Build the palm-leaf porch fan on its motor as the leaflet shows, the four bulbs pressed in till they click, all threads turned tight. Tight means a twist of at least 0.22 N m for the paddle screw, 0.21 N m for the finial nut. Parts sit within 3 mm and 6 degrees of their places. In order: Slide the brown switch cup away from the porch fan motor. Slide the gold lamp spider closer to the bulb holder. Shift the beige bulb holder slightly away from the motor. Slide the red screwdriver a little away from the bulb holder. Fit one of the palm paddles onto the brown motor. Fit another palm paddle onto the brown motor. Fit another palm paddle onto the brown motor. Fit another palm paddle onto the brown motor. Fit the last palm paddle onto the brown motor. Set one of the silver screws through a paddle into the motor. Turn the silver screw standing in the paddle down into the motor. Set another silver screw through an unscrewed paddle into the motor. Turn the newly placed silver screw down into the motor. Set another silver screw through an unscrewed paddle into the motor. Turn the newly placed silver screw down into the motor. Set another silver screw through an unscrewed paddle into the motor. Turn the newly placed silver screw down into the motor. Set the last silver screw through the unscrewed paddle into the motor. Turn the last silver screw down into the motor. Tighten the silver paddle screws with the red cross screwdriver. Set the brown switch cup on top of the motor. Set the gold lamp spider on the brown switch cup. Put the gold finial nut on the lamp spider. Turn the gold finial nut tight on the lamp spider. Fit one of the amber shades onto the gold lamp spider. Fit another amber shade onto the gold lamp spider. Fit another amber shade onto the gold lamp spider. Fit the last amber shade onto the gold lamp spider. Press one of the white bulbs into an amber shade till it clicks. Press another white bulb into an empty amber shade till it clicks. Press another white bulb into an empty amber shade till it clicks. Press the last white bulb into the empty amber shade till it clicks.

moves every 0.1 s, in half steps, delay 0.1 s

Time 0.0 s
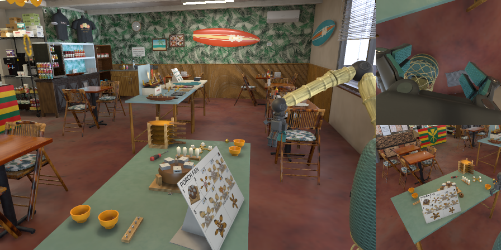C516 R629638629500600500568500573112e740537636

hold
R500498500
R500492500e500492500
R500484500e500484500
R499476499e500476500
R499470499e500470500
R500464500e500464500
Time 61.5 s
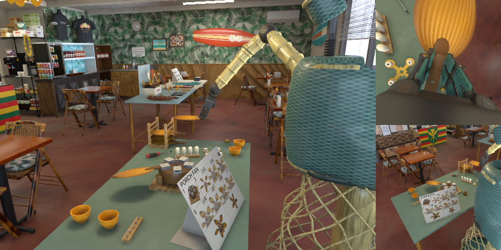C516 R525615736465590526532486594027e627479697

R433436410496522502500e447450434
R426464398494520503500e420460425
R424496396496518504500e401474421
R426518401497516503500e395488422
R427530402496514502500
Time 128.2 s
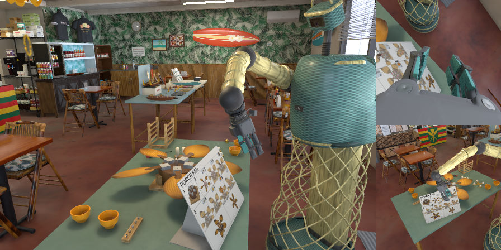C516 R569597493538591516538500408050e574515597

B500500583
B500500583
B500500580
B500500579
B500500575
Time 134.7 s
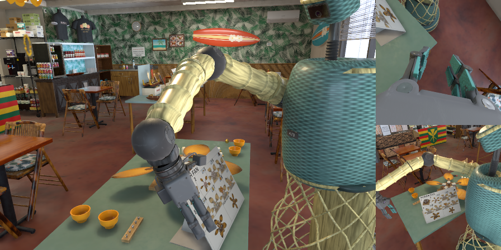C516 R498597399540591510525500403050e517514501

R501500499 B500500452
R503500497 B500500460
R503500497 B500500469
B500500479
B500500488
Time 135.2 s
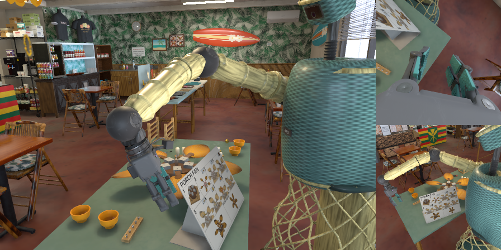C516 R482597421541591505511500401050e515514520

R501500496
hold
hold
hold
hold
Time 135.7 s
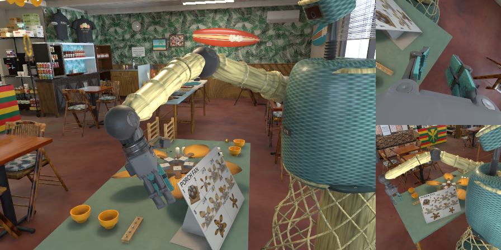C516 R481597422541591504510500401050e515515520

R493504510500504500476
R482512522500512503500
R467530538500522506500
R458548551500532508500
R450564563500548511500
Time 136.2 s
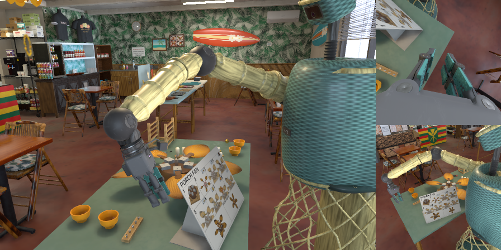C516 R475603430538593499494501400026e512513528

R446572567502562515500
R443574570505568515500
R443574570506568514500
R442574569509568514500
R442576571512568514500
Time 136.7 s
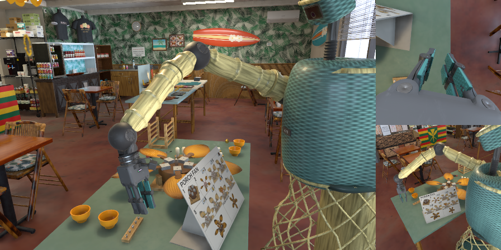C516 R459624448520597485437501422026e509509541

R442574571513566512500
R443576573512564511500
R444578568513560509500
R447580566513556507500
R450586560516560504500
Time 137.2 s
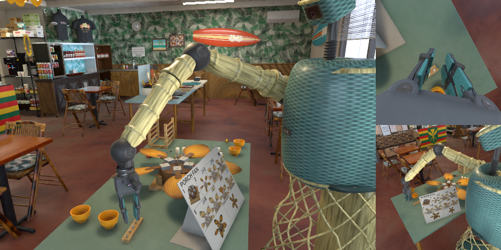C516 R443645468504599489404500471026e509512538

R455588554517564502500
R467584541514556502500
R478576526511544502500
R491556513507524501500
R500538503504508501500
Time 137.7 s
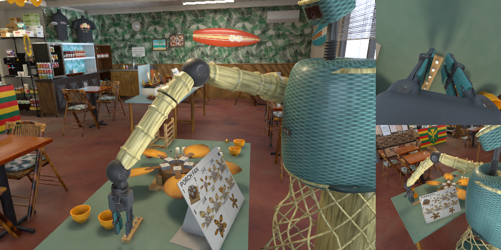C516 R435666478500600499401501515026e508527528

R501518499
hold
hold
hold
R500512503
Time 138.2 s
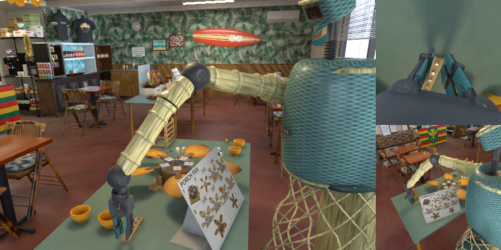C516 R435668478500600500401500516026e508529527

R500524506
R500528506
R499522501
R501510499
hold
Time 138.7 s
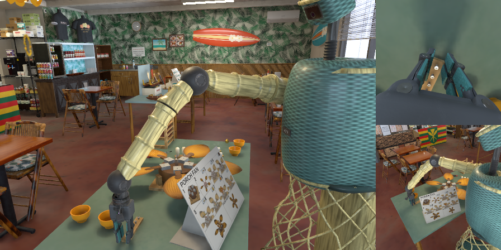C516 R435674479500600500401500516026e507533527

R500500500
R500500500500500500474
hold
hold
hold
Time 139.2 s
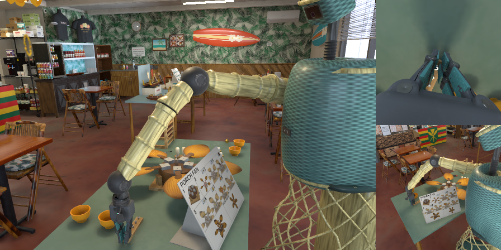C516 R435674479500600500401500516009e507533527

hold
hold
R500482500
R502462504500498500500
R506442522500488500500
R514434546500478500500
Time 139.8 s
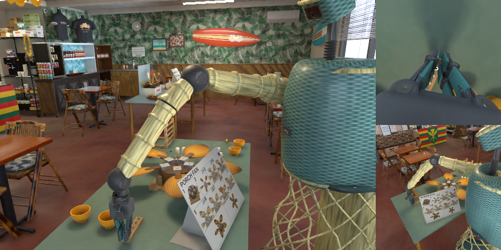C516 R436669479500600500401500514009e508526529

R520432579499466499500
R527440600500456497500
R531452614501456499500
R534462619501460499500
R535466620501458499500
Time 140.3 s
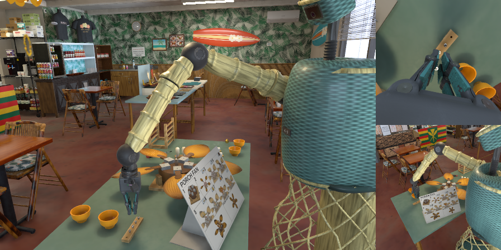C516 R442653504499600500402499479009e508504552

R534468619501454499500
R535468620500452497500
R534468619500452497500
R534468622501452499500
R534468622501452499500
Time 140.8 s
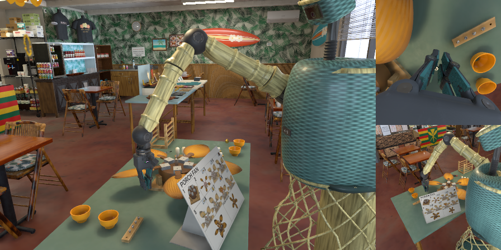C516 R452645536500600500420500440009e512491583

R534468619500452500500
R535470620500452500500
R535470620501456499500
R534472619501458499500
R534480619503456500500
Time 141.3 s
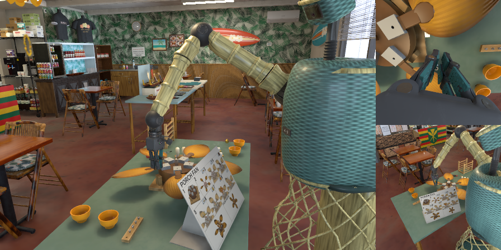C516 R461636569500600499454499411009e523484617

R534490616503454500500
R527514597501458499500
R519536570501466499500
R510544539501482499500
R502536513
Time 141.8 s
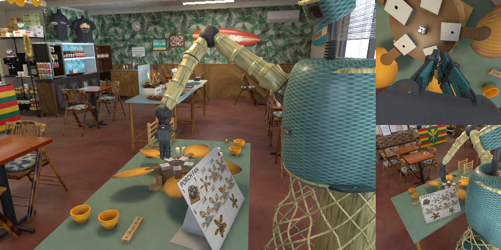C516 R468640595500600500489500401009e530489638

R501518501501500501500
R501504499
hold
hold
R500510500
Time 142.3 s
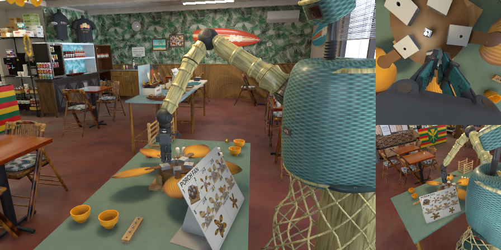C516 R469643596500600500489500401009e528490637

R504520501
R504522501
R500520500
R499516499
R500514497
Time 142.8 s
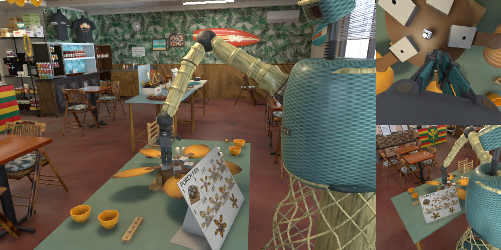C516 R469648596500600500489500401009e526493635

R500510497
hold
R499502499
hold
R499502499497498500510
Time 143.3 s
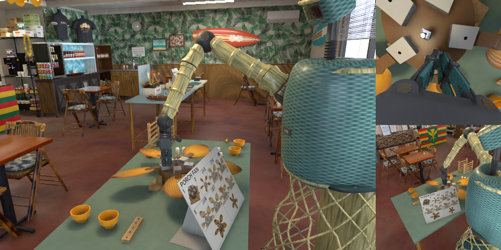C516 R469650596500600500489500401009e525494635

R499502499497498500509
R500502497500500500500
hold
hold
R501502501
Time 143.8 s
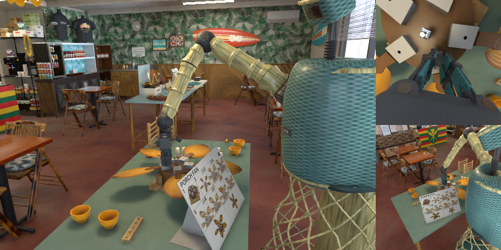C516 R469650596500600500490500401018e525494635

R500500500499500499482
hold
R500500497
hold
R500500497500504500500
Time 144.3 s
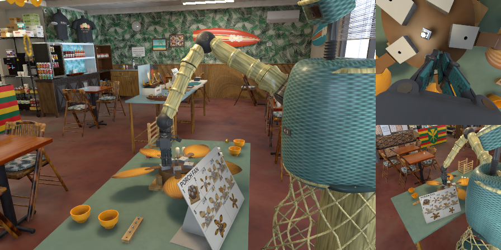C516 R469650596500600500490500401009e525494636

R500500494500524500500
R498500493500548500500
R497500489500578500500
R492500488501602501500
R491500489501610501500
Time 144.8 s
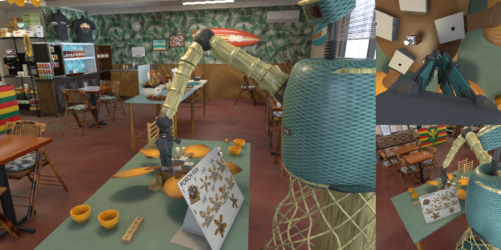C516 R468650594500600500438500422009e522489624

R488500492500614500500
R487500496500614500500
R486500498501614501500
R486500500503614500500
R487500505503614500500
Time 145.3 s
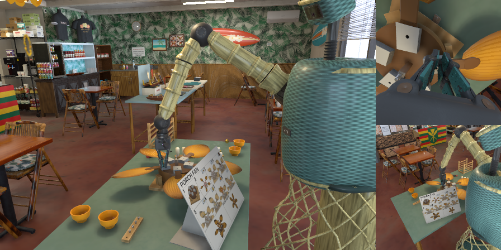C516 R464650592500600499401500517009e518485604

R489500509503614500500
R490500510500612500500
R493500513501612501500
R496500516503612500500
R499500516501612499500
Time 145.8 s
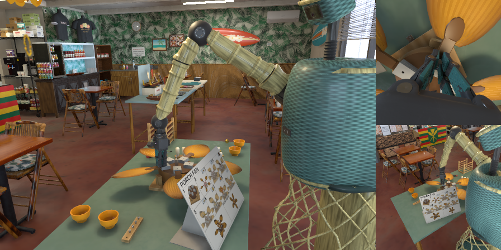C516 R461650595500600500468500595009e516485588

R502500518501614499500
R506500517503614500500
R508500515503612500500
R512500514501612499500
R513500512501614499500
